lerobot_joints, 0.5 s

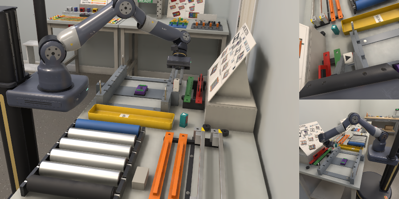R joints -28 65 48 -34 89 126, 601 149 121, 0 -64 -77, -100 -1 1, 26. Torso joints 570. Base. Camera 703 -1260 666, -15 90 -42, 98 17 3
{"j1.pos": -28.3, "j2.pos": 65.3, "j3.pos": 48.2, "j4.pos": -34.4, "j5.pos": 88.6, "j6.pos": 125.7, "grip.pos": 24, "t1.pos": 570.2, "forward.pos": 0.0, "left.pos": 0.0, "turn_left.pos": 0.0}

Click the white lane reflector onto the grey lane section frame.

{"j1.pos": -28.1, "j2.pos": 66.0, "j3.pos": 48.6, "j4.pos": -34.6, "j5.pos": 87.7, "j6.pos": 126.1, "grip.pos": 1, "t1.pos": 569.6, "forward.pos": 0.0, "left.pos": -0.1, "turn_left.pos": 0.0}
